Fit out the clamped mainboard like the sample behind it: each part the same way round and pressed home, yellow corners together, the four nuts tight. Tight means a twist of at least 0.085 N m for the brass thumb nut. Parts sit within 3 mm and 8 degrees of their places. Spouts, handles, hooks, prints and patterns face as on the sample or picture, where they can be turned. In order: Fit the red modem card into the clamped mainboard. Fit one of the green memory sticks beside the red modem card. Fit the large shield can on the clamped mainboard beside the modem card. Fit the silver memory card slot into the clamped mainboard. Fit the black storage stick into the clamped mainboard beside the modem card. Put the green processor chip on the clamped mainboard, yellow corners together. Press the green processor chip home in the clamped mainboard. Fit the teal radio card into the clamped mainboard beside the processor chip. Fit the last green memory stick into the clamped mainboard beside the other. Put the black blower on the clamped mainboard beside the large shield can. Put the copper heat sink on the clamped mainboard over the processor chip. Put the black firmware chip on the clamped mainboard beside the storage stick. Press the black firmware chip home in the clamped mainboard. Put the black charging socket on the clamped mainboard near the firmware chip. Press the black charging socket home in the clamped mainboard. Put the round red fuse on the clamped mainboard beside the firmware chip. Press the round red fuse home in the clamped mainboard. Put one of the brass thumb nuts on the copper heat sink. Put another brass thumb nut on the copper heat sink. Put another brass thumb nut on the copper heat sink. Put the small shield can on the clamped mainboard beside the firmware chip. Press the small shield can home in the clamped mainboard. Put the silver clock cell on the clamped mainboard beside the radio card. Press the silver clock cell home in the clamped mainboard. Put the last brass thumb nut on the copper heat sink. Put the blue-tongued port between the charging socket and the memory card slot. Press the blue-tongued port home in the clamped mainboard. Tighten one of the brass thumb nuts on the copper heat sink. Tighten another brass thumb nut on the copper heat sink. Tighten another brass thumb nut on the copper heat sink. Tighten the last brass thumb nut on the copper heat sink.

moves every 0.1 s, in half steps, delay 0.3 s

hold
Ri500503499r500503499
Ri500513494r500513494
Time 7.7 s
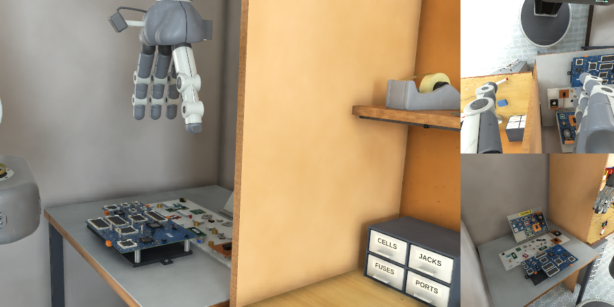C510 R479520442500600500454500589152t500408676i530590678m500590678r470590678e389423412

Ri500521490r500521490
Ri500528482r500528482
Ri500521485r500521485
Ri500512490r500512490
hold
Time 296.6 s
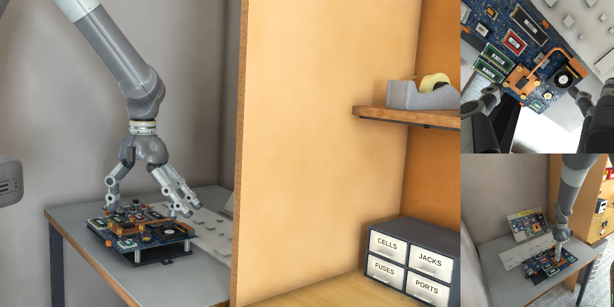C510 R453581513500600500597500474135t500416674i530624657m500574678r470622659e386440505

R475466579
R477486569
R483496548
R492500523
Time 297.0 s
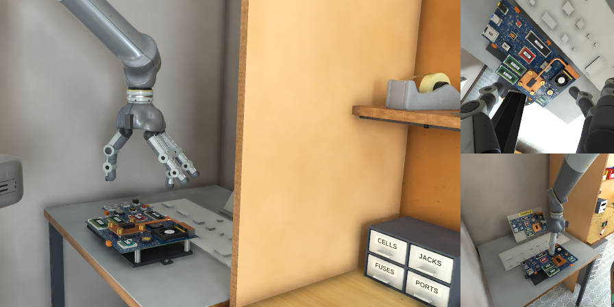C510 R448564526500600500597500474130t500422676i530625657m500575678r470622660e373436500

hold
hold
R500500500
hold
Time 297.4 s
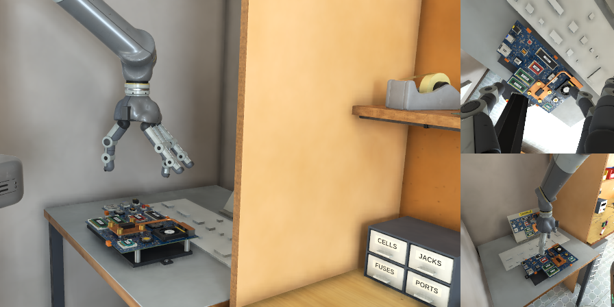C510 R445563534500600500597500474130t500422676i530625657m500575678r470622660e371438502

hold
hold
hold
hold
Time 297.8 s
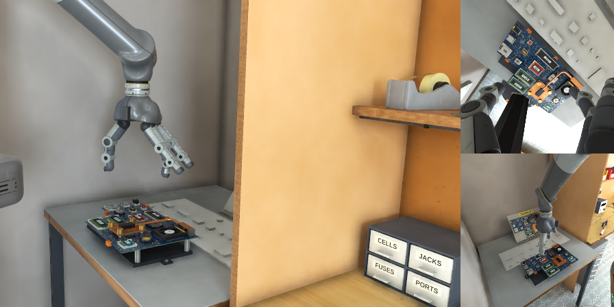C510 R445563534500600500597500474130t500422676i530625657m500575678r470622660e371438502

hold
hold
hold
hold
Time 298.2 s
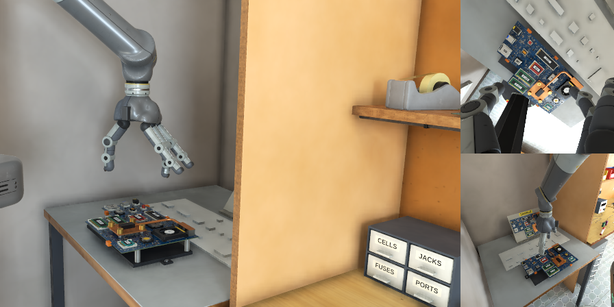C510 R445563534500600500597500474130t500422676i530625657m500575678r470622660e371438502

done
